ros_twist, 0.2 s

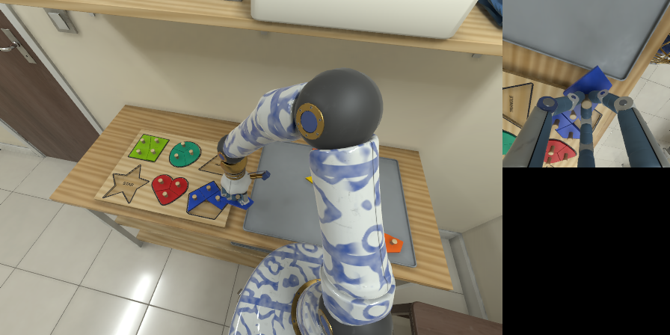R 350 278 842, -1 -1 -100, -98 20 1, 8, tips 0 -11 146, 11 6 146, -11 6 146. Base. Camera 10 165 1526, 56 11 -82, 20 -98 0

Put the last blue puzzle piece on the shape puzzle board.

twist: {linear: {x: -0.089, y: 0.250, z: -0.001}, angular: {x: 0.00, y: 0.00, z: 0.38}}
gripper: {position: 0.000}
thumb: {thumb_x: 0.000, thumb_y: 0.000, thumb_z: 0.000}
index: {index_x: 0.000, index_y: 0.000, index_z: 0.000}
middle: {middle_x: 0.000, middle_y: 0.000, middle_z: 0.000}
cmd_vel: {linear: {x: 0.000, y: 0.000}, angular: {z: 0.00}}
